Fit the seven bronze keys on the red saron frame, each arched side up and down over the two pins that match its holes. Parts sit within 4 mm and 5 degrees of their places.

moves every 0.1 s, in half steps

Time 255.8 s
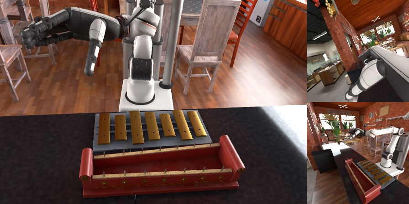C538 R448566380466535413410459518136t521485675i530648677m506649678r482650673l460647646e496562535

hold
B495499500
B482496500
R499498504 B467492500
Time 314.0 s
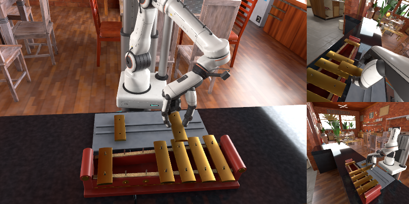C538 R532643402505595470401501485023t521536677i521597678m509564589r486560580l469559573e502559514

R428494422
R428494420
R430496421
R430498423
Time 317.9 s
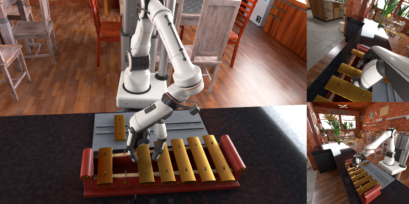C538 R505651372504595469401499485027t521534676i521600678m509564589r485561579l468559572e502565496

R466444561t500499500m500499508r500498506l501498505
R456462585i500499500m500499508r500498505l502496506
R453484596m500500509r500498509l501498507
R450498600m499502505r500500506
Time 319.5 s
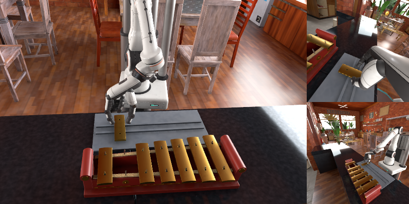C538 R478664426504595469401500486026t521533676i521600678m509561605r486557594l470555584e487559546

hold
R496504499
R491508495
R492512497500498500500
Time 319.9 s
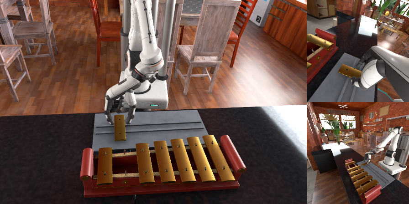C538 R478665426504595469401500486026t521533676i521600678m509561605r486557594l470555584e487559545

R496514499
R500516500
R500518500
R500518500
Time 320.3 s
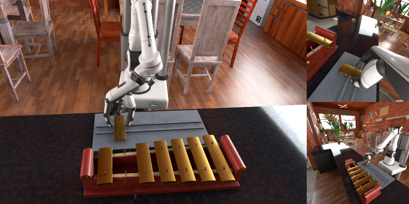C538 R477668425505595469401500485026t521533676i521600678m509561605r486557594l470555584e488558543

R498516500
R500514500
R500510502
R500506502
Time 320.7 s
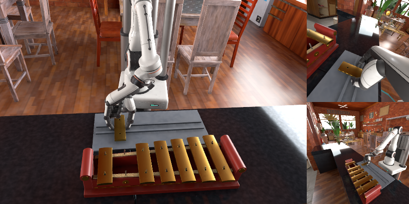C538 R477672425505595469401500485026t521533676i521600678m509561605r486557594l470555584e488558541

hold
R498502500t500501501
Ri500499500
Rt500502501i500496500
Rt500500499i500494500
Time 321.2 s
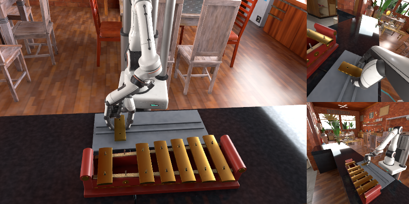C538 R477672425505595469401500485026t521533677i521599678m509561605r486557594l470555584e488558541

Ri500494500
Rt501514497i502488497m500500498r500500498l501500499
Rt502528494i503477493m500500496r500500496l501500496
Rt503537490i505468489m500500495r500500496
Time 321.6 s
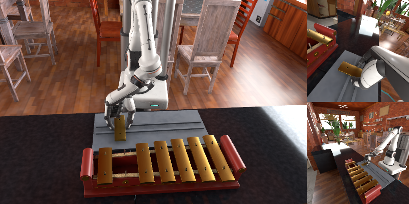C538 R477672425505595469401500485023t521535676i521596678m509562603r486557592l470556583e488558541

R500500500m500500495r500500496l501501496
R498490500i505467489m500500495r500500496l501501496
R498474500m500500496r500501496
R500450498t503532491i504470491m500500496r500501496l500501497
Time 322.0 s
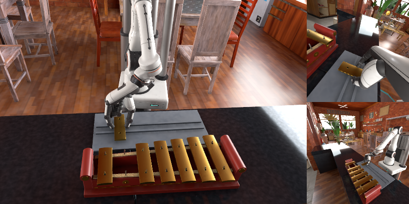C538 R477670425505595469401500485022t521536677i521596678m509562597r486557587l470557578e488558543

R501432496t504535489i506468489m500500496r500501496l500501497
R502416484m500500496r500501496l500501497
R506410469i506467489m500500496r500501496l500501497
R510418446m500501497
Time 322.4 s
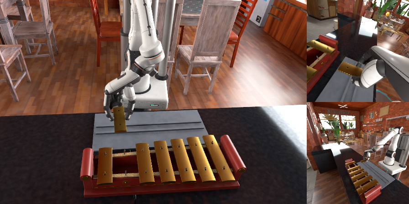C538 R478654422505595469401500485021t520536676i523597678m509562592r486558582l469558574e487559547

R516436427r499502498l500501498
R518454413m500502498r499502498l500501499
R519466406
R518480404
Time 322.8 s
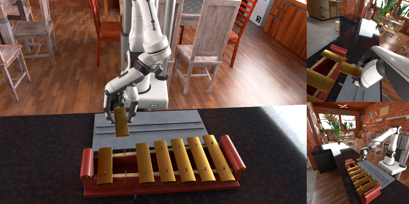C538 R481644407505595470401500485022t520536676i523597678m509563590r486560580l469559572e490557531

R520488402
R520492402
R520494404t506534489r500501499
R518500415
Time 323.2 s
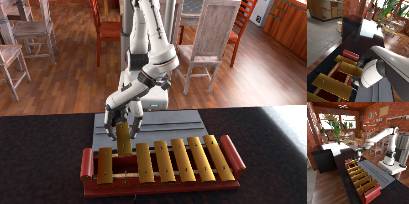C538 R486643383504595470401500485023t521536676i523597678m509564589r486560580l469559572e494559510

R514504427
R510508446
R505510465
R502506486
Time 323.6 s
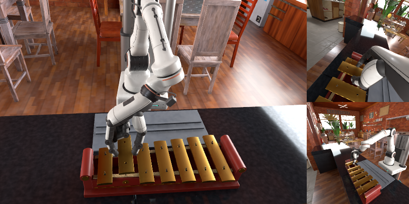C538 R489645371504595470401500485023t522536676i523597678m509564589r486561579l469559572e497563498

R500498498
hold
hold
R499506504500502500500
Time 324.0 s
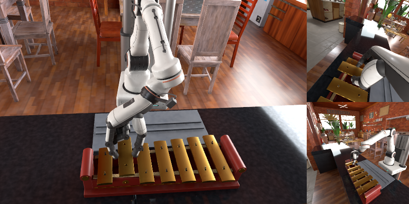C538 R489646369505595469401500485023t522536676i523597678m509564589r486561579l469559572e497563498

R499516504500502502500
R499518504
R498510502
R498508502
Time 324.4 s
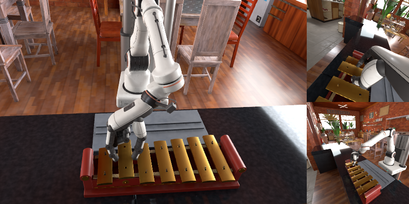C538 R489650369503595469401499486023t522536676i523597678m509564589r486561579l469559572e497564497

R498510502
R498516502
R498518502
R501520504
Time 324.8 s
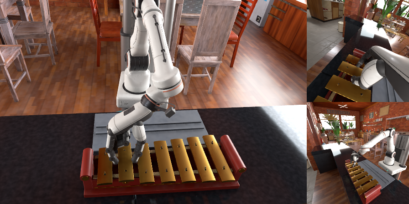C538 R489655369504595469401499486023t522536676i523597678m509564589r486561579l469559572e498564496

R501516504
R498508502
hold
hold
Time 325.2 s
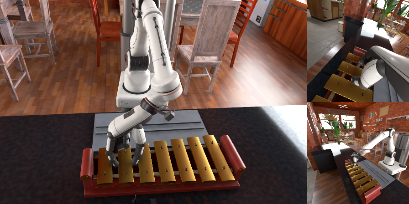C538 R489658369504595469401499486022t522537676i523597678m509564589r486561579l469559572e498565495

R500498502t503525493i502474492
Rt501509498i500491498
R500492502t500499500i501500500
R498486502t500499500i501501500
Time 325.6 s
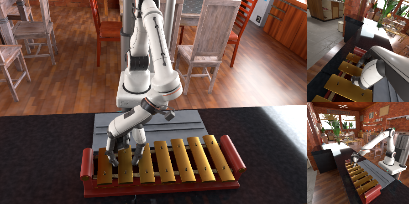C538 R489657369504595469401499486025t522535676i522599679m509564589r486561579l469559572e498565495

R498466502t500498500i501501500
R499444504t500498500i500501500
R497424510i500501500m500499504r500499502l500499502
R497410519i499500500m500498509r500495505l501496504
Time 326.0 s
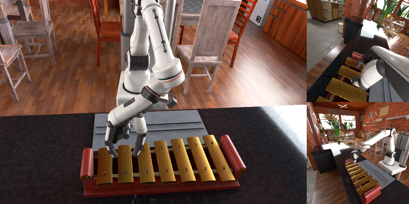C538 R489644371504595469401499486027t522533677i523600679m509563591r486560581l468559573e497563498

R493408537498500498500t499500500m500497511r500497509l500498506
R492414558m499499510r500499505l502497506
R489428574498500498500m499500503r500500503l501499508
R488440583498500498500m500500503r500500503
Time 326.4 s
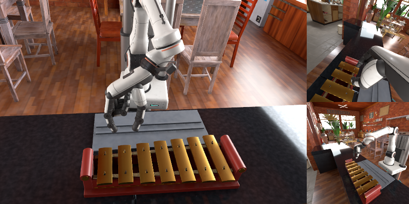C538 R487627383505594467401500486026t521533677i522600679m509561601r486557588l470555582e494559513

R488452587m500500503
R488460583500500500500r500500503
R490472568m500501502r500500503
R493480550m500501502r500500503
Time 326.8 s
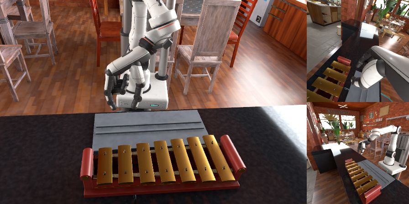C538 R485619399505594465401500486026t521533676i522600679m509561604r486557592l469555584e490557530

R496492525m500501501r500500503
R497498508
hold
hold
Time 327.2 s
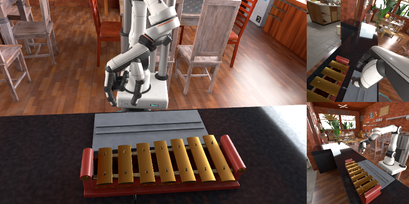C538 R485618401505594466401500486026t521533676i522600679m509562605r486557594l470555584e490557533

R500500500
hold
R500500500
hold
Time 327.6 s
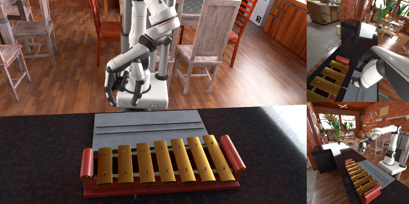C538 R485618401505594466401500486026t521533676i522600679m509562605r486557594l470555584e490557533

hold
hold
hold
hold
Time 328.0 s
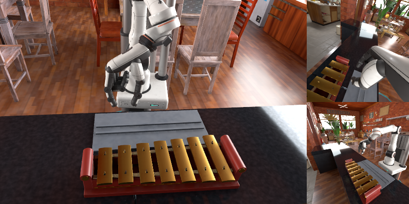C538 R485618401505594466401500486026t521533676i522600679m509562605r486557594l470555584e490557533

done
